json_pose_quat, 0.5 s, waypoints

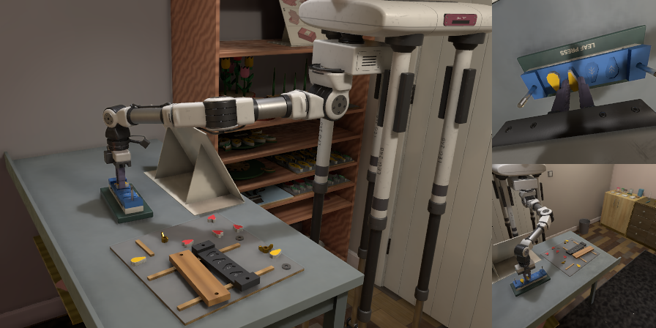R 822 -287 73, 0 0 -100, -1 100 0, 16. Base. Camera 1135 1133 677, -45 -82 -35, -88 47 3
{"arm": {"position": [0.822, -0.287, 0.073], "rotation": [0.001, -0.003, 1.000, 0.000], "gripper": 0.016}, "base": [0.000, 0.000, 0.000]}

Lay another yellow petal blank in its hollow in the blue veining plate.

{"arm": {"position": [0.822, -0.287, 0.065], "rotation": [0.001, 0.037, 0.999, 0.000], "gripper": 0.014}}
